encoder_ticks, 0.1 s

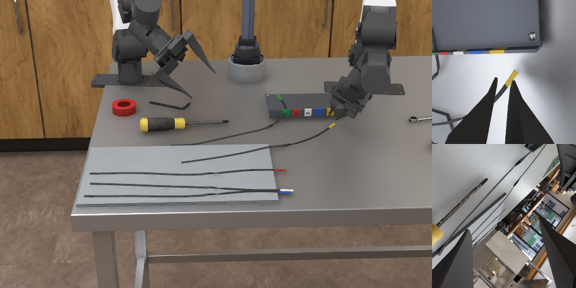R joints 27 -36 159 -1 62 29, 253 -93 81, 46 75 -47, -42 65 63, 75. L joints 3 6 124 54 62 -13, 273 218 23, -8 -46 -88, 24 85 -47, 16. Camera 1754 105 754, -87 -9 -48, -10 99 -1
2352,1643,3853,2041,2756,2382,75,2083,2116,3456,2662,2758,1904,16

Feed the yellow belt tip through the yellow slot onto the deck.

2352,1643,3853,2041,2756,2382,75,2183,2095,3444,2656,2896,1974,15
